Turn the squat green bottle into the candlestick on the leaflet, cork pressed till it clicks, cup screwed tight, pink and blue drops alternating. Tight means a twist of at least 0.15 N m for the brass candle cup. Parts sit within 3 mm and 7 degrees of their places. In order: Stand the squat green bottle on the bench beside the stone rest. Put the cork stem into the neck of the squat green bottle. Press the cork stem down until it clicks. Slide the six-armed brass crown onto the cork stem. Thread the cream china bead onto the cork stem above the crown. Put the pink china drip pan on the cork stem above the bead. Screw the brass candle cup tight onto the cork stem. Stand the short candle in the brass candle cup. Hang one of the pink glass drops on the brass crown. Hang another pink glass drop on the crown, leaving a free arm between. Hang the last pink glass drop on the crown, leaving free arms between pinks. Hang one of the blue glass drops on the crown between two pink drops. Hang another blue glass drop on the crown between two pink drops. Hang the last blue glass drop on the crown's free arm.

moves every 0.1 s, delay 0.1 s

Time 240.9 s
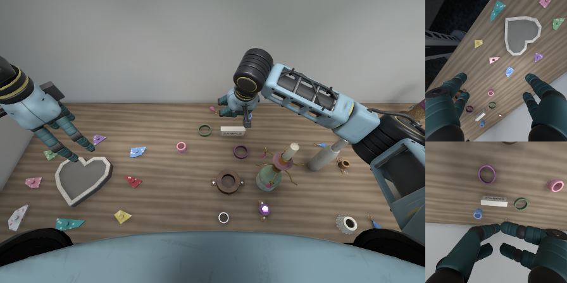C561 R520618345498596529400501492000t501500632i519513606m481513606r481487605e586579292 L419588305500600499433501575096t518556631i519444631m481444631r481556631e372547246 E500560

B547500500
B542500500
B537500500
B531501500
B525501500
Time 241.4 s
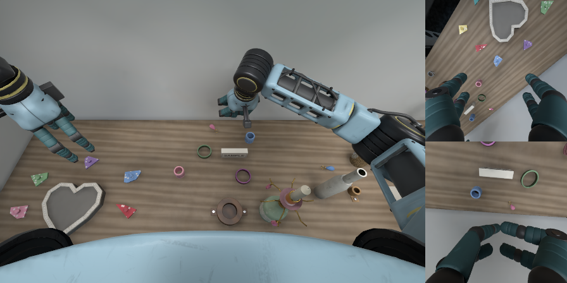C561 R520618345498596529400501492000t501500632i519513606m481513606r481487605e587579292 L419588304500600499433501575096t518556631i519444631m481444631r481556631e372547246 E500560

B518500500
B511499500
hold
hold
hold
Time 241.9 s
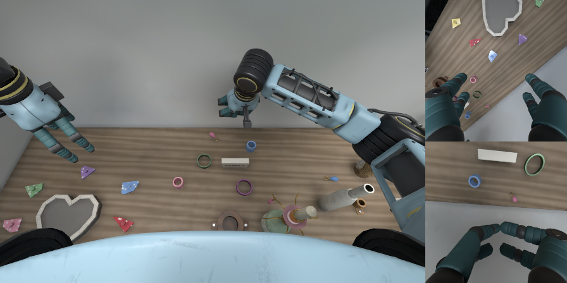C561 R520618345498596529400501492000t501500632i519513606m481513606r481487605e587579292 L419588304500600499433501575096t518556631i519444631m481444631r481556631e372547245 E500560

hold
hold
hold
hold
hold
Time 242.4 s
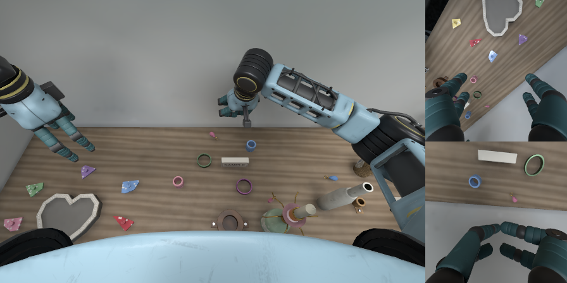C560 R520618346498596529400501492000t501500632i519513606m481513606r481487605e587579293 L419588305500600499433500575096t518556631i519444631m481444631r481556631e372547247 E500560

R500501498
R493510500
R484522502
R473536504
R467544504
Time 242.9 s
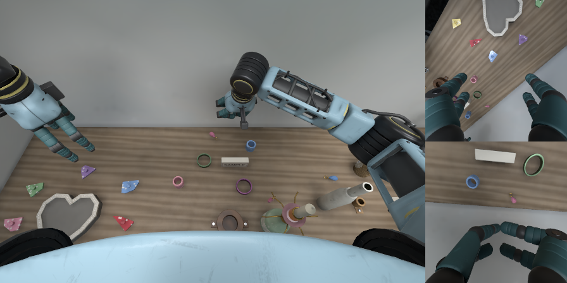C560 R517621346498596529400501492000t501500632i519513606m481513606r481487605e584580293 L419588305500600499433500575096t518556631i519444631m481444631r481556631e372547247 E500560

R468546503
R473543502
R483535501
R492525500
R498514499
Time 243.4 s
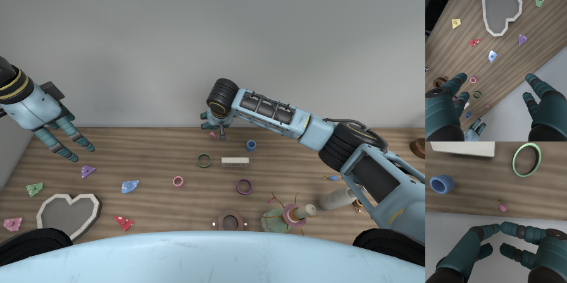C560 R505639348499596528400501492000t501500632i519513606m481513606r481487605e572587294 L419588305500600499433500575096t518556631i519444631m481444631r481556631e372547247 E500560

hold
R501501499
hold
hold
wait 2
R501506499
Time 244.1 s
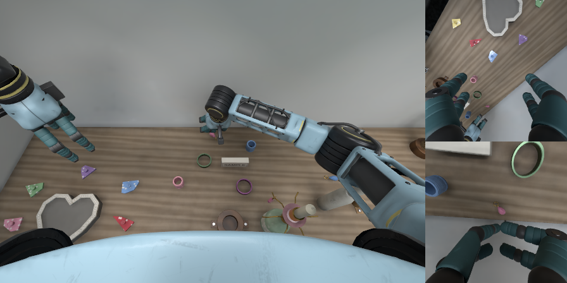C560 R504644348498596529400501492000t501500632i519513606m481513606r481487605e571588293 L419588305500600499433500575096t518556631i519444631m481444631r481556631e372547247 E500560

R501515500
R501527501
R502534502501500501500
R502536501
R502532501
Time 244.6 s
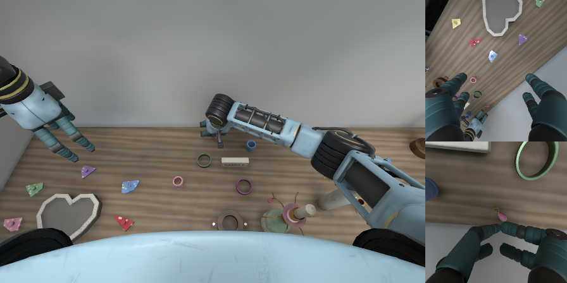C560 R504654349498596529400501492000t501500632i519513606m481513606r481487605e569590292 L419588305500600499433500575096t518556631i519444631m481444631r481556631e372547247 E500560

R501526500
R501520500
R501517499
R501514499
R501508499
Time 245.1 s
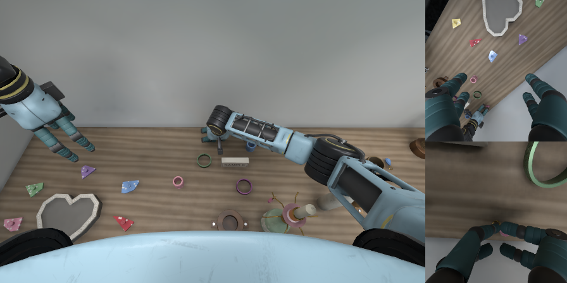C560 R504665349498595530400500492000t501500632i519513606m481513606r481487605e566593289 L419588305500600499433500575096t518556631i519444631m481444631r481556631e372547247 E500560

R502503498
R506502495497500500500
R510502492494500500500
R515501488491500500500
R519501486489500499500
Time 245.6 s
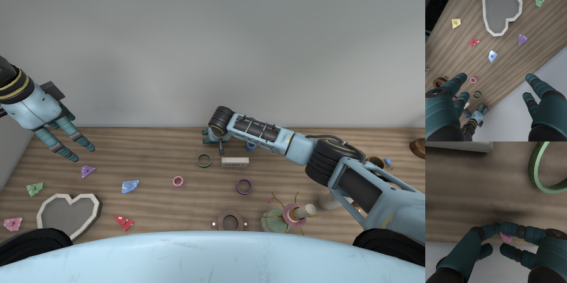C560 R506666348498597526400500492000t501503631i519513606m481513606r481487605e566594289 L419588305500600499433500575096t518556631i519444631m481444631r481556631e372547247 E500560

R520501485489500499500
R520501485488500499500t500496502
R520501484488500499500t500495502
R520500484488500499500
R518494486490500499500t500494502
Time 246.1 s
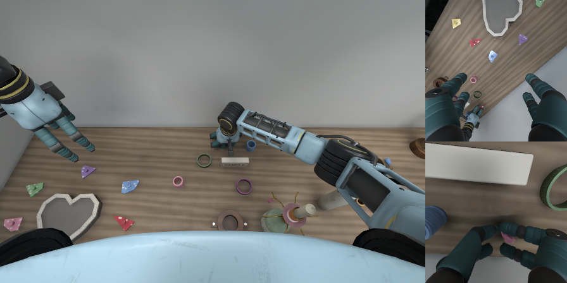C560 R513666342498599511400499492000t501503631i519513606m481513606r481487605e571593289 L419588305500600499433500575096t518556631i519444631m481444631r481556631e372547247 E500560

R515486489492500499500
R509472493495500499500t500498501e511489506
R504460496t500502500
R501459498t500503499
R501465499
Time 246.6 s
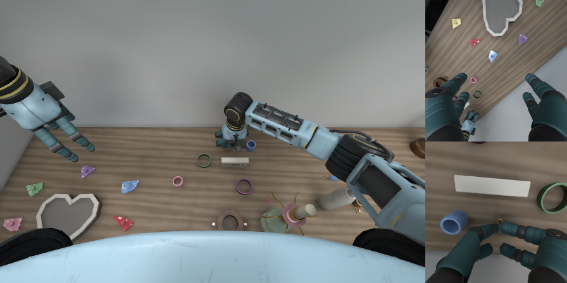C560 R518656337500600501400500492000t501499633i519513606m481513606r481487605e577590289 L419588305500600499433500575096t518556631i519444631m481444631r481556631e372547247 E500560

R501477500
R501486500
R501491499
R501493499
R501495499
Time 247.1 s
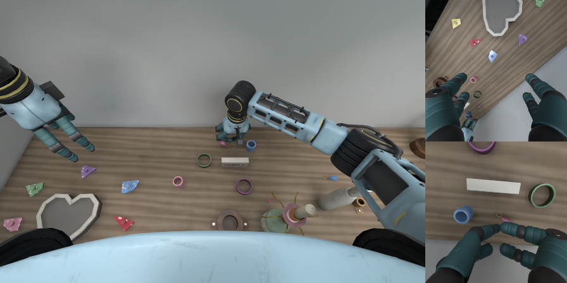C560 R518647338500600500400500492000t501501632i519513606m481513606r481487605e579587291 L419588305500600499433500575096t518556631i519444631m481444631r481556631e372547247 E500560

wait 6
Lt500501500i500499500m500499500
Lt500503500i500497500m500497500r500503500
Lt500507500i500493500m500493500r500506500
Lt500508500i500491500m500492500r500509500
Lt500507500m500493500
hold
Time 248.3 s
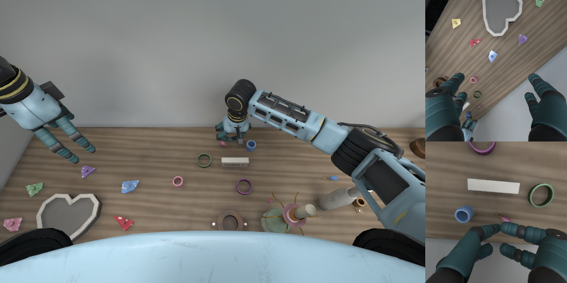C560 R518647338500600500400500492000t501501632i519513606m481513606r481487605e579587291 L419588305500600499433500575108t518562631i519438631m481438631r481562631e372547247 E500560

Li500498500
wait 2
R505496497 L501511506500492500500t500488500i500512500m500513500r500487500
R509491494 L501523514500483500500
R517484490 L501537522500473500500t500489500i500511500m500512500r500488500
R524477486 L500545528501467500500t500489500i500510500m500511500r500489500
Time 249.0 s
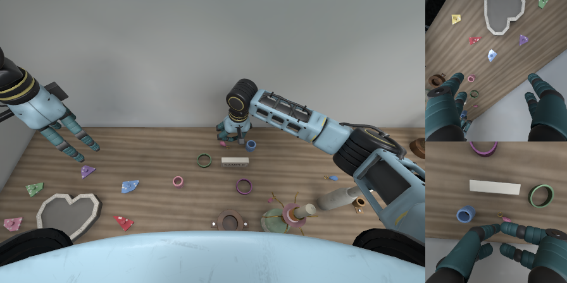C560 R519645337500600500400500492000t501501632i519513606m481513606r481487605e581587291 L419591307500600499427501568100t518557632i519442632m481443631r481557632e372548248 E500560

R534469481 L500552531502463500500t500489498i500511499m500512496r500489497
R541462477 L500554532502461501500t500489495i500511498m500512493r500489494
R546457474 L500555533502460501500t500488487i500511491m500514486r500487487
R548455473 L500555533502460501500t500484483i500514485m500516484r500484483
R548454473 L500556533502460500500t500486485i500515483m500513486r500486485
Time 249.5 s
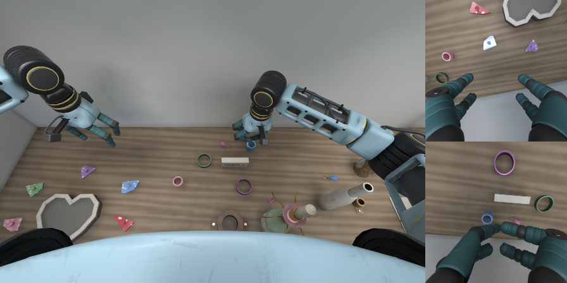C561 R532633330500600501400500491000t501501632i519513606m481513606r481487605e597582284 L419612320500600499403500525072t519543628i519455630m481458627r481543628e375554259 E500560

R549454473 L500556533502460500500t500490490i500513486m500510490r500489489e515521528
R549454473 L500553532502462501500t500493494i500509490m500507494r500492493e517520528
R549454472 L500547529503465501500t500498497i500507494m500502497r500498497
R548454472 L500538523502472501500t500497498i500502497m500503498r500498498
R548454472 L500528516502479500500i500503499r500498499
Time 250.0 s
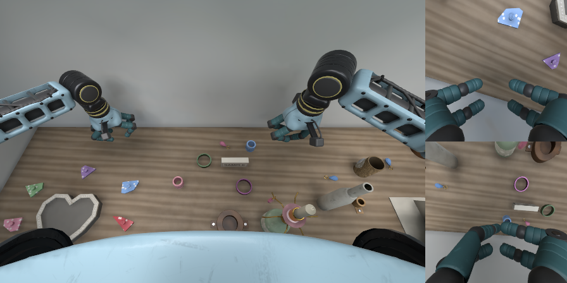C561 R555611317500600501400500491000t501501632i519513606m481513606r481487605e615569270 L418638336500600500408500461034t519524610i519474611m481475610r481525610e381564271 E500560

R545457474 L500517510502487500500t500495498i500506498m500506497r500493497
R541461476 L499510505502492500500t500499500i500501500m500501500r500499500
R532468481 L499506503501495500500
R524476486 L500505502501496500500t500502501i500498500r500502501
R515485491 L500503502i500499500
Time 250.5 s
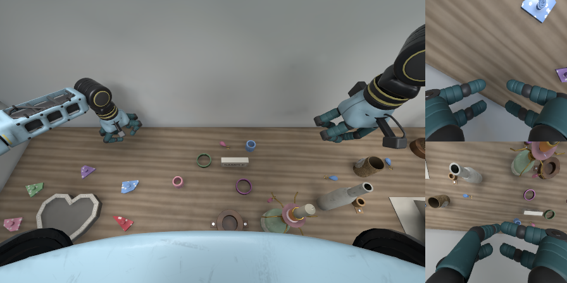C560 R574592306500600501400500491000t501501632i519513606m481513606r481487605e625552250 L418647341499600502419500442028t519522608i519478609m481478609r481522609e385568276 E500560

R510491495
R506494496
R504495496
hold
hold
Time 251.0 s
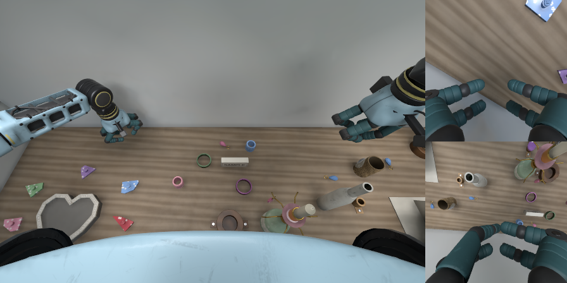C560 R579588303500600500400500492000t501501632i519513606m481513606r481487605e626548245 L418648342499600502420501440030t519523609i519477609m481477609r481523609e385568276 E500560

hold
hold
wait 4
B500498500
B500491500
L500499499 B500482500
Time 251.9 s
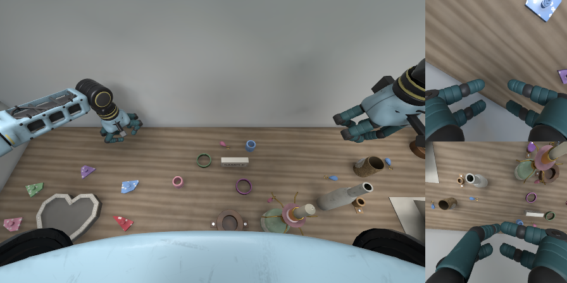C560 R579587303500600500400500492000t501501632i519513606m481513606r481487605e626548245 L418648342499600502420501440030t519523609i519477609m481477609r481523609e386568276 E500560

B500472500
B500463500
B500455500
B499448500
B499443500
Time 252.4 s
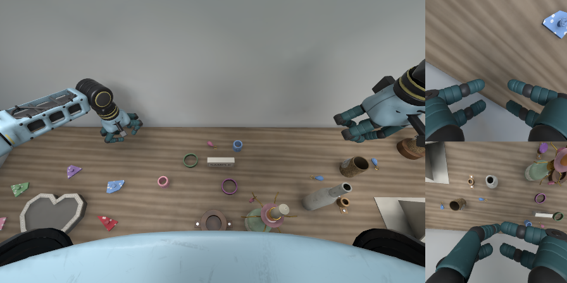C560 R579587303500600500400500492000t501501632i519513606m481513606r481487605e627547244 L418648342499600502420501440030t519523609i519477609m481477609r481523609e386568276 E500560

B500440500
B500437500
B500436500
B500437500
B500439500
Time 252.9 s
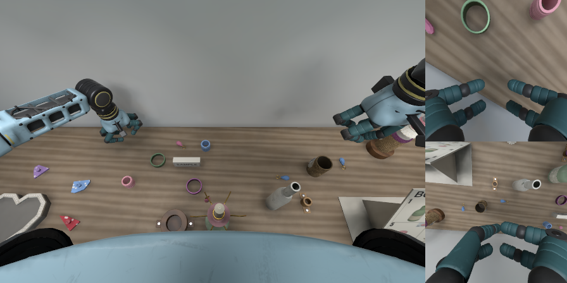C560 R579588303500600500400500492000t501501632i519513606m481513606r481487605e626548245 L418648342499600502420501440030t519523609i519477609m481477609r481523609e385568276 E500560

B499443500
B499448500
B500454500
B500462500
B500471500
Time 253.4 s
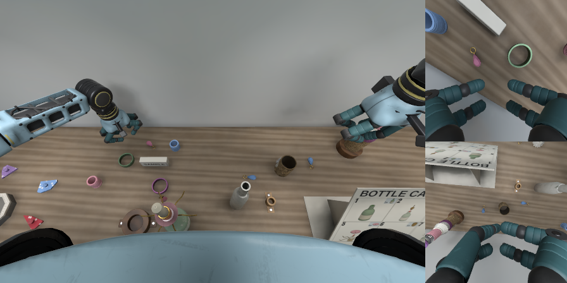C560 R579588303500600500400500492000t501501632i519513606m481513606r481487605e625548245 L417647342499600503420501440030t519523609i519477609m481477609r481523609e384568276 E500560

B500480500
B500489500
hold
hold
R498499499
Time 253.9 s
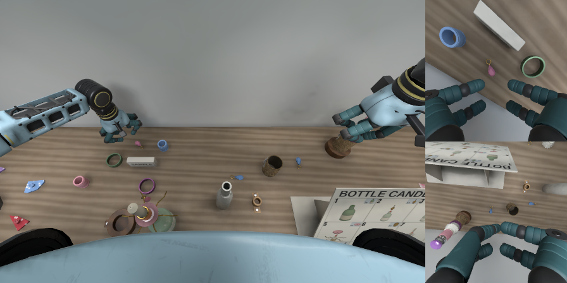C560 R578588303500600500400500491000t501501632i519513606m481513606r481487605e625548245 L417648342499600502420501440030t519523609i519477609m481477609r481523609e384568276 E500560

R500500499
hold
hold
hold
hold
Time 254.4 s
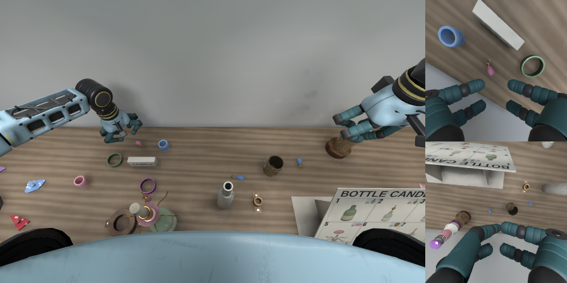C560 R579588303500600500400500492000t501501632i519513606m481513606r481487605e626548245 L418648342499600502420501440030t519523609i519477609m481477609r481523609e385568276 E500560

hold
L500507504
L500515510
L500527516
L499534519
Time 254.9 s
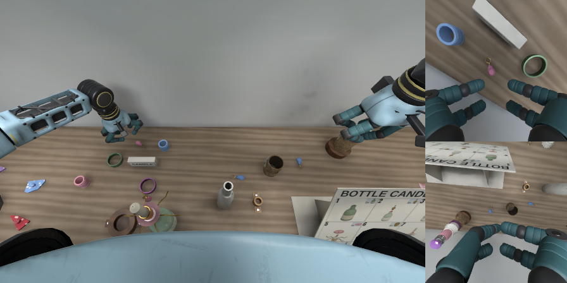C560 R579588303500600500400500492000t501501632i519513606m481513606r481487605e626548245 L418650344499600502420501440030t519523609i519477609m481477609r481523609e387570277 E500560

L499533514
L499527507
L500516502
hold
hold
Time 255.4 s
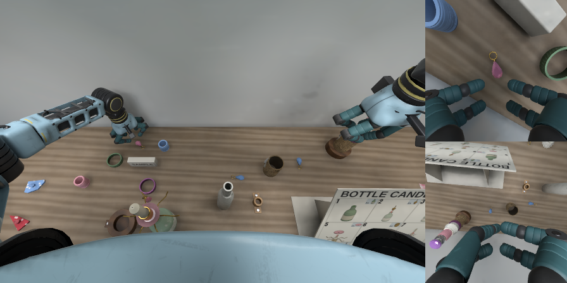C561 R579588303500600500400500492000t501501632i519513606m481513606r481487605e626547244 L418663349499600502420501440030t519523609i519477609m481477609r481523609e394576282 E500560

hold
hold
hold
L499499499
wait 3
L500507498500499500500
L500515496500497501500
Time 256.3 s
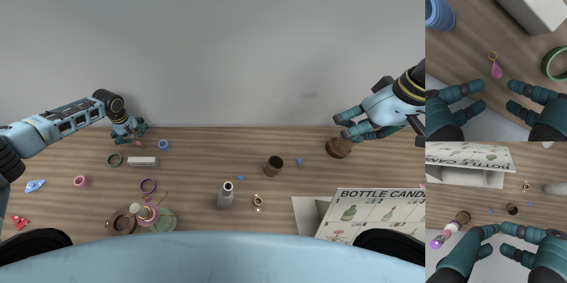C560 R579588303500600500400500492000t501501632i519513606m481513606r481487605e626548245 L418663349499600502420501440030t519523609i519477609m481477609r481523609e394576282 E500560

L500519496500497501500
L500518497
L500515498500498500500
L501512499501499500500
L500508498
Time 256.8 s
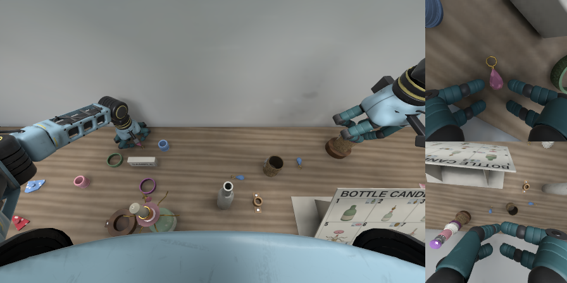C560 R579588303500600500400500492000t501501632i519513606m481513606r481487605e626548244 L418671348498600502422500437030t519523609i519477609m481477609r481523609e397579283 E500560

hold
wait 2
Lt500496501i500504501m500505500r500495500
hold
Lt500496501i500504501m500505500r500495500
Lt500496501i500504501m500505500r500495500
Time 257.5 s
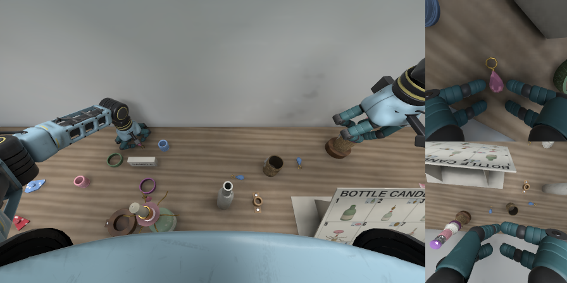C560 R579588303500600500400500492000t501501632i519513606m481513606r481487605e626548245 L418672349498600503422500437025t519520608i519479608m481480609r481520609e397580283 E500560

Lt500496501i500504501m500505500r500495500
Lt500496501i500504501m500505500r500495500
Lt500496501i500504501m500505500r500495500
Lt500501501i500499501m500505500r500495500
Lt500502500i500499500m500505500r500495500
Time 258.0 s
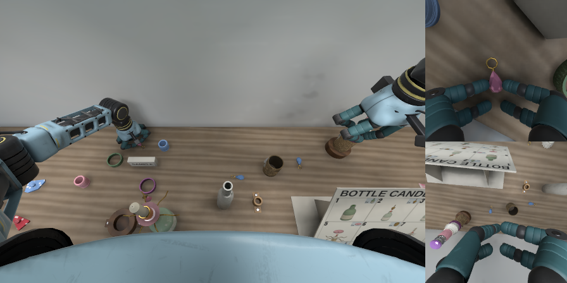C560 R579588303500600500400500492000t501501632i519513606m481513606r481487605e626548245 L417672349498600502422500437015t519515609i519483609m481486609r481514609e397580283 E500560

Lm500505500r500495500
Lm500505500r500495500
Lm500505500r500495500
Lt500499500i500501500m500501499r500499499
Lt500498499i500503499m500502497r500498497
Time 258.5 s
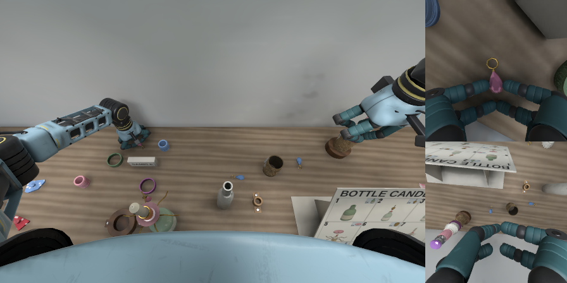C560 R579588303500600500400500492000t501501632i519513606m481513606r481487605e626548245 L418672348498600503422500437016t518516608i519483608m481493609r481507609e397580283 E500560

L499501499
L499498499t500498500i500504499m500503498r500497498
L499495499
L500491499
L500487499
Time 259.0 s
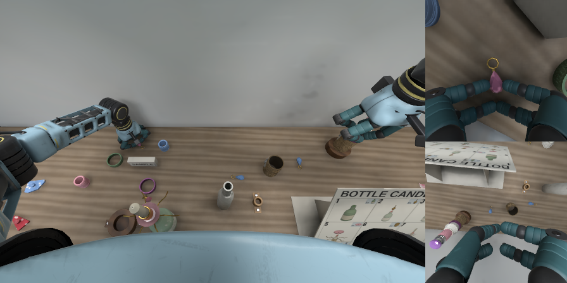C560 R579588303500600500400500492000t501501632i519513606m481513606r481487605e626548244 L418672348498600503422500437015t518515608i519484608m481494608r481506608e397580283 E500560

L500483499
L500480499
L500482500
L500487500t500497498
L499493499
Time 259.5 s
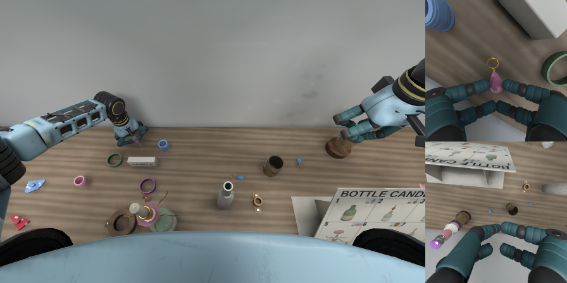C560 R579588303500600500400500492000t501501632i519513606m481513606r481487605e626548245 L418664348498600503422500437015t519515609i519484608m481494608r481506608e394577282 E500560

hold
hold
hold
L500494496
L501486492e492490497
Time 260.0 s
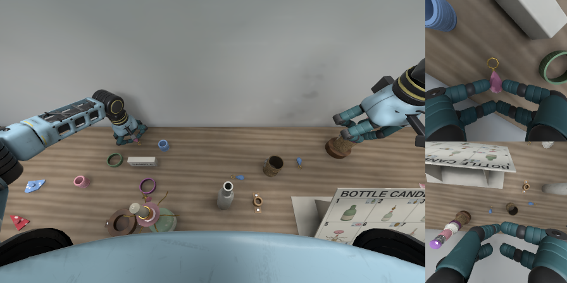C560 R579588303500600500400500492000t501501632i519513606m481513606r481487605e626548245 L418663348498600503422500437014t518515608i519484608m481494608r481506608e393576281 E500560

L501475485
L500465479499500500500
L501457473
L501451471499500499500
L501448469
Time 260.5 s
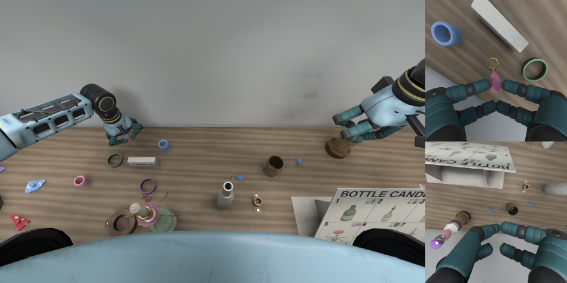C560 R579588303500600500400500492000t501501632i519513606m481513606r481487605e626548244 L418650340498600503422500437014t518515608i519484608m481494608r481506608e386570276 E500560

L501447468
L501447468498500499500
L501447468
L501447469
L501447469
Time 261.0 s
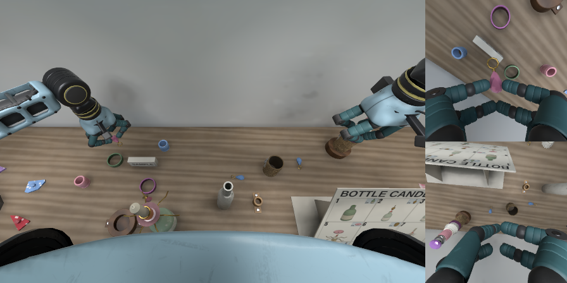C560 R579588303500600500400500492000t501501632i519513606m481513606r481487605e626548245 L418626327499600502422501437014t518515608i519484609m481494608r481506608e377560264 E500560

L501448468
L501448468
L502448468498500499500
L502448469
L501454472
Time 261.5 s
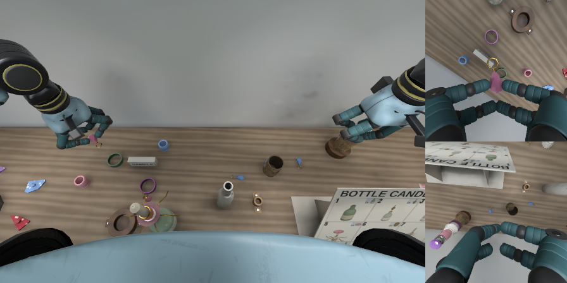C560 R579588303500600500400500492000t501501632i519513606m481513606r481487605e626548245 L419602313499600502422501437014t518515608i519484609m481494608r481506608e372551253 E500560

L500462477
L500474484
L500484491
L500491494
L500494496t500498499i500504497
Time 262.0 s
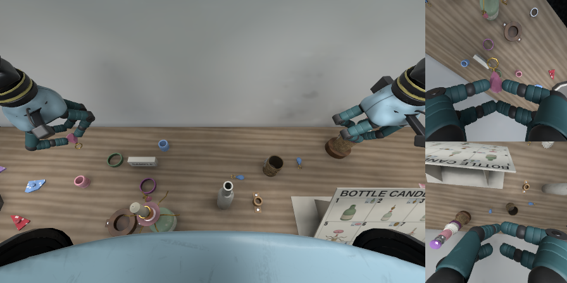C560 R579588303500600500400500492000t501501632i519513606m481513606r481487605e626548245 L419589305500600501422500437014t518515608i519484609m481494608r481506608e371548247 E500560

L500496497
hold
hold
hold
hold
B497495500
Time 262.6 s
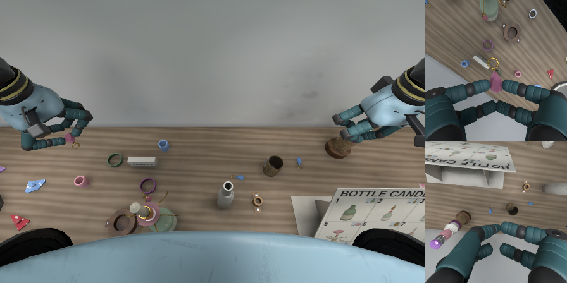C560 R579588303500600500400500492000t501501632i519513606m481513606r481487605e626548245 L419588305500600500422500437014t518515608i519485608m481494608r481506608e371547246 E500560

B491485500
B484474500
B478465500
B473457500
B469451500
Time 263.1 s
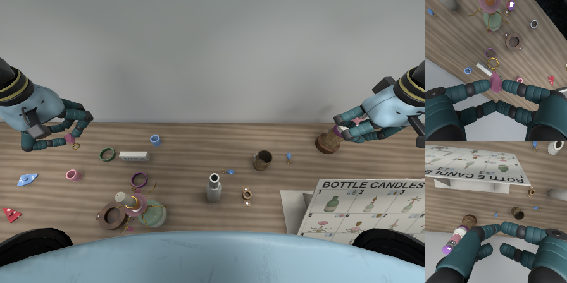C561 R580588303500600500400500492000t501501632i519513606m481513606r481487605e628547243 L420588304500600500422500437014t518515608i519485608m481494608r481506608e373547245 E500560

B467448500
B466446500
B466446499
B468448499
B471453500
